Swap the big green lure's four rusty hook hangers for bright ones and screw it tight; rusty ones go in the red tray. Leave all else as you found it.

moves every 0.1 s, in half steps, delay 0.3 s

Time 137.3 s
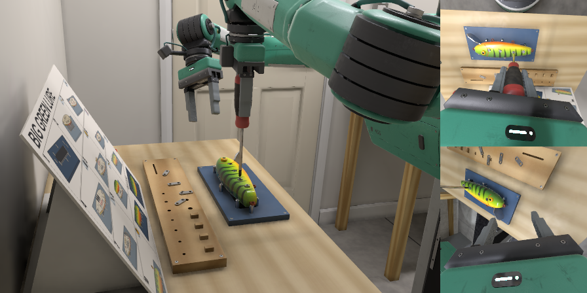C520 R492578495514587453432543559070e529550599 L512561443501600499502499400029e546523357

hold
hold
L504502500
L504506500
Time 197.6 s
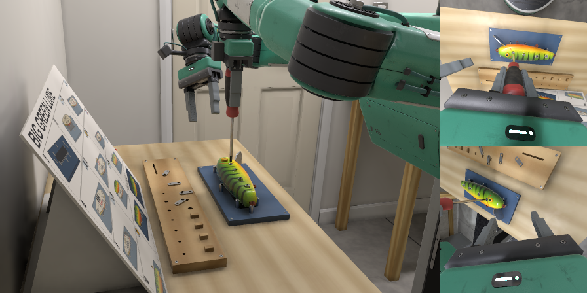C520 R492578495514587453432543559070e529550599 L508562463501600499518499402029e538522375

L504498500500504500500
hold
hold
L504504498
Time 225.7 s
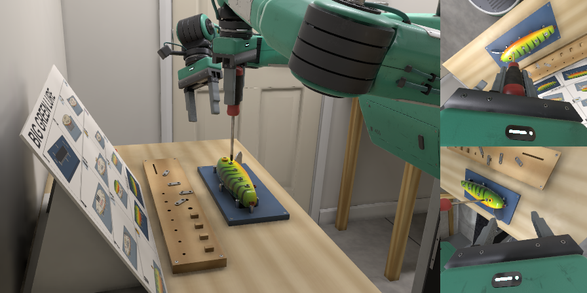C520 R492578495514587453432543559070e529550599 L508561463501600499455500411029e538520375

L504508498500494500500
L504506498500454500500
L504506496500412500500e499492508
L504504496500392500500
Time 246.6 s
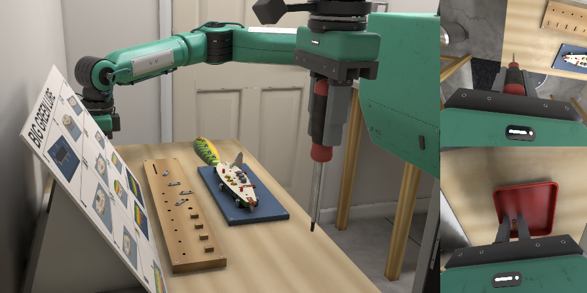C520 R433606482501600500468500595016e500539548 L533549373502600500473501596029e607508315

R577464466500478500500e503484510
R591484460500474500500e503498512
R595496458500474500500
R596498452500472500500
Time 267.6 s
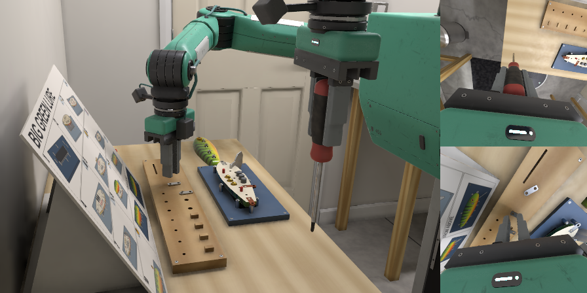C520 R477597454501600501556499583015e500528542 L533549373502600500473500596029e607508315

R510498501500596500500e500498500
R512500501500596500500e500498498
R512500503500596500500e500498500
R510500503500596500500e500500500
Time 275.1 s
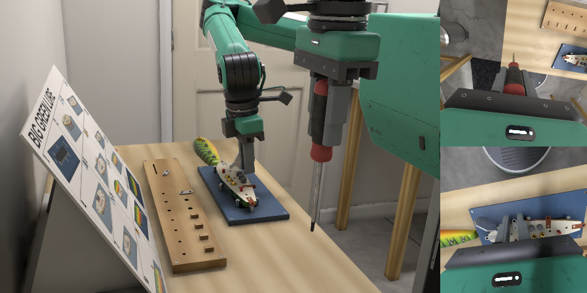C520 R517598464514599504527500404015e502520550 L533549373502600500473501596029e606508315

R504484498
hold
hold
hold
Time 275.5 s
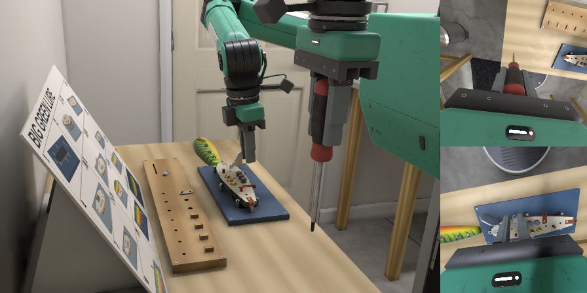C520 R517592464514599504527500404015e503517551 L533549373502600500473501596029e606508315

hold
R507492483500500504500
R511486465499502508500
R517492440497502512500
R522502424495502516500e492486428
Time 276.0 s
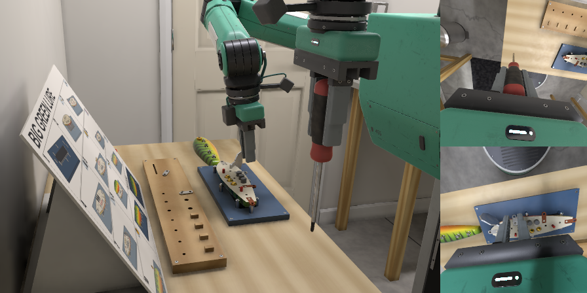C520 R517591464514599504527500404015e503517551 L533549373502600500473501596029e606508315

R521510434495500514500
R514514457497500510500
R506510481
hold
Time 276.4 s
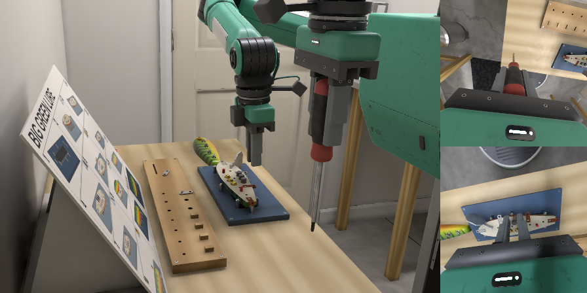C520 R520590452505600502526501403015e502513539 L533549373502600500473501596029e607508315

R502500500
hold
R504504498
R502522498
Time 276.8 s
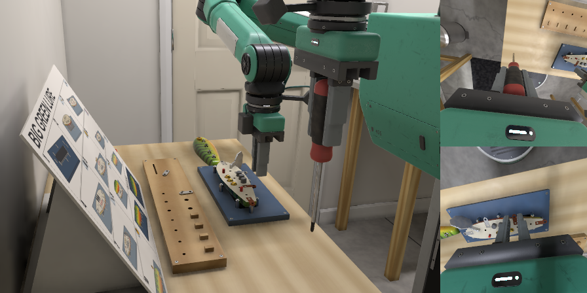C520 R521592447501600501525501403015e502513533 L533549373502600500473501596029e606508315

R502540500
R502538500
R502522498
R502510498
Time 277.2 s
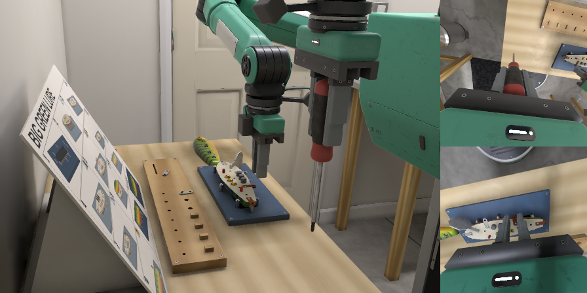C520 R521594447501600501525501403015e501514533 L533549373502600500473500596029e606508315

R502504498
R502502498
hold
hold
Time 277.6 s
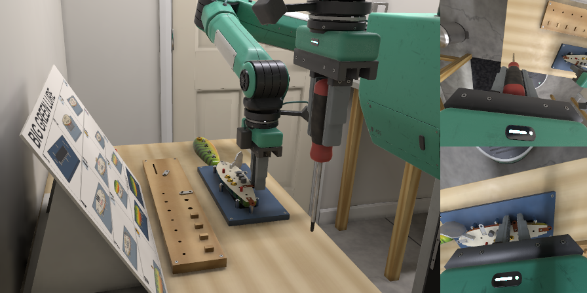C520 R521600447501600501525501403015e500517532 L533549373502600500473501596029e606508315

hold
R502500500500500502495
hold
R502500498500500500497
hold
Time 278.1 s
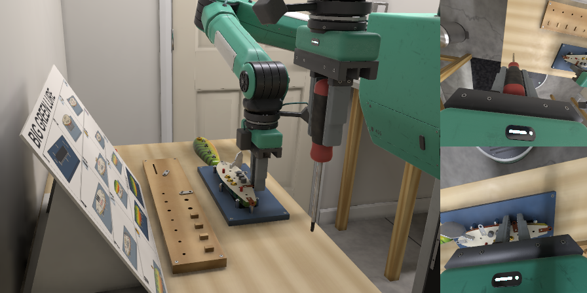C520 R521600447501600501525501403015e500518532 L533549373502600500473501596029e606508315

R504500498500500500497
hold
R502498500
R502496500
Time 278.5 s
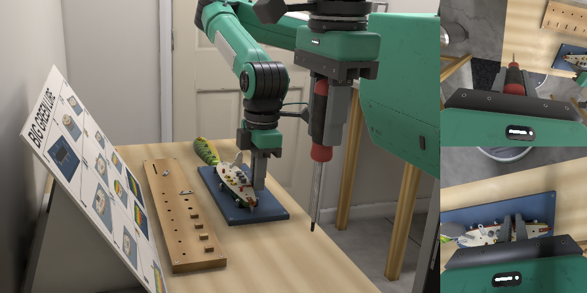C520 R521600447500600501525501403010e500518532 L533549373502600500473501596029e606508315

R504492498
R504490498
hold
R502498500
hold
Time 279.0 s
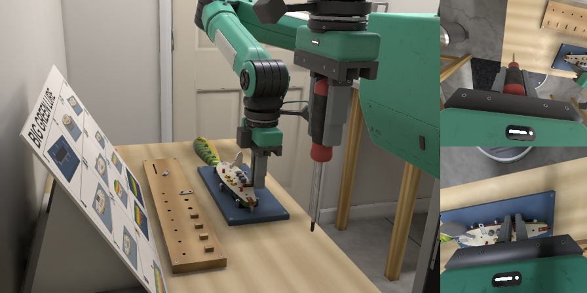C520 R521599447500600501525500403010e500517532 L533549373502600500473501596029e606508315

hold
hold
R504480498
R498460502500498500500
R469458515500484500500
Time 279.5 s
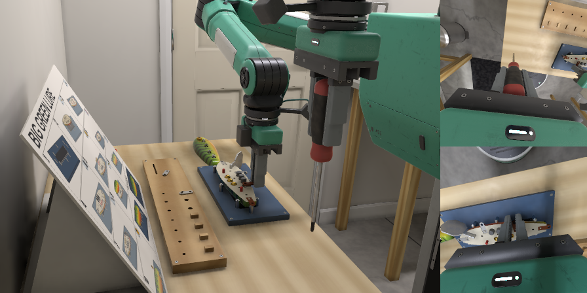C520 R521598447500600501525501403010e501517532 L533549373502600500473501596029e606508315

R436466531500470500500
R415482543500460500500
R406498548500454500500e505518564
R404504548500452502500
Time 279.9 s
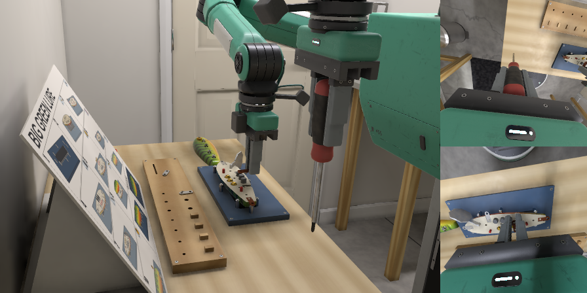C520 R518592448500600501530500405010e501514535 L533549373502600500473500596029e606508315

R403502546500452502500
R403504546500452502500
R402504548500454502500
R402504548502454500500
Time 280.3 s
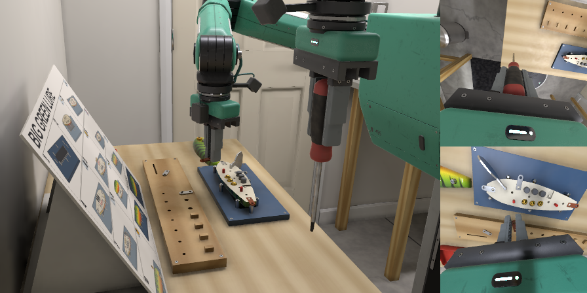C520 R498590459501600500559500419010e503516549 L533549373502600500473501596029e606508315

R404502548502452500500
R404502548500452502500
R404504548500452502500
R404504548500452502500e496518494
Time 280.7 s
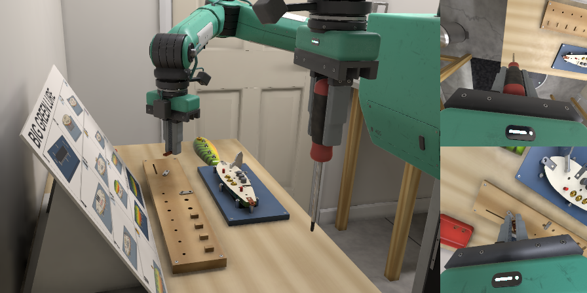C520 R474591471502600501586499449010e504521557 L533549373502600500473501596029e607508315

R404502548500452502500e493516487
R404502548500452502500
R403504546500452502500
R405508544500454502500
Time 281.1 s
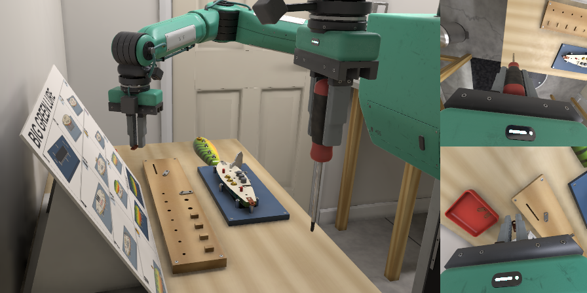C520 R452592482501600500598499482010e504525559 L533549373502600500473501596029e607508315

R417516541500458502500
R452528524500474502500
R485534507
R502522498502498502500
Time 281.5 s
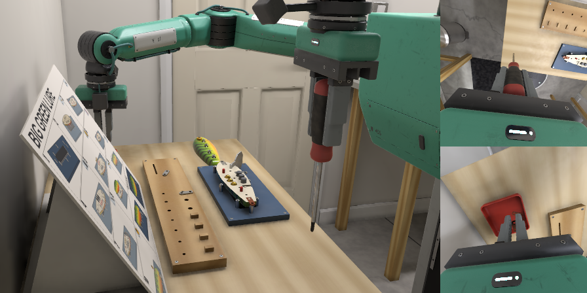C520 R433594492501600500599499513010e502529555 L533549373502600500473501596029e607508315

hold
hold
hold
R504518498
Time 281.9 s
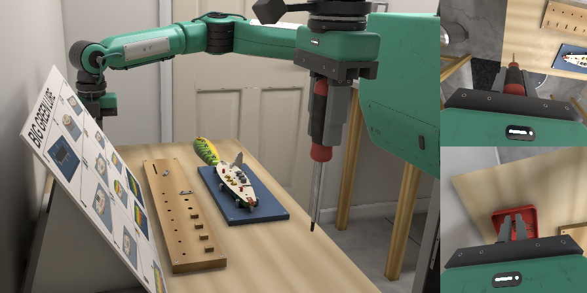C520 R427600496501600501597499525010e501532552 L533549373502600500473501596029e607508315

R504536498
R504534498
R502518500
R504506500
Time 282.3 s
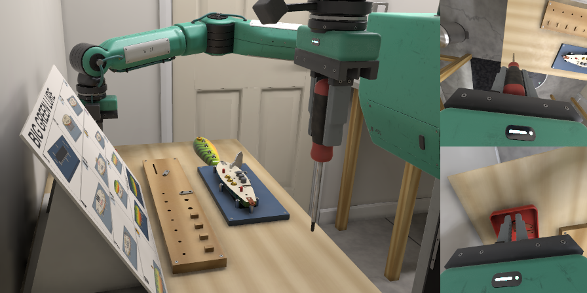C520 R427601495501600501597499525010e501533552 L533549373502600500473500596029e607508315

hold
hold
hold
R502500498500500500506
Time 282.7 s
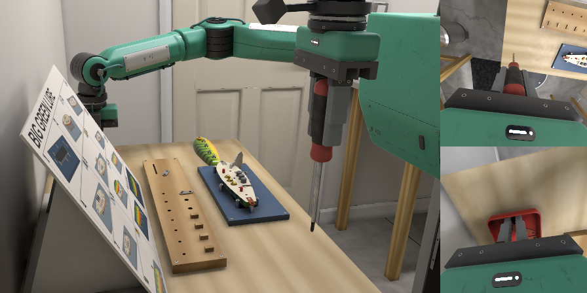C520 R427606495501600501597499525010e501536551 L533549373502600500473501596029e607508315

hold
R504498500
hold
R504494500
R504480498
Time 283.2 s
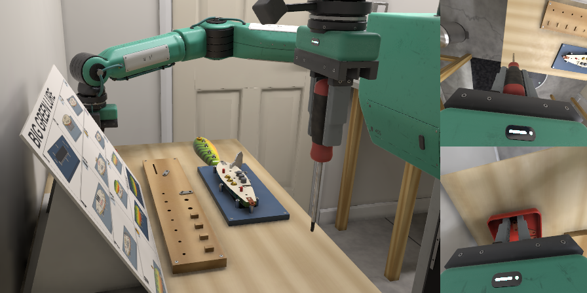C520 R426606495501600501597499525016e501536551 L533549373502600500473501596029e607508315

R508462495500496500500
R527450482500482500500
R552450468500464500500
R570466452500448500500
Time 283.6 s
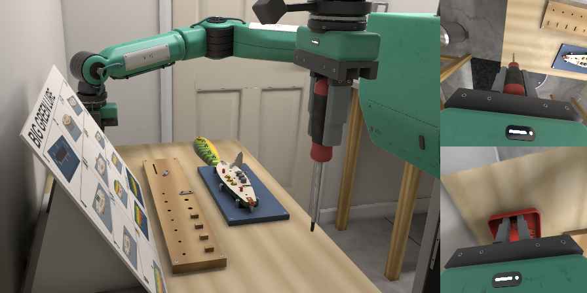C520 R426605495501600501597499525016e501535551 L533549373502600500473501596029e607508315

R583486441500438500500e502492502
R589494436500434498500e500494494
R589496434500432498500
R587496431500432498500
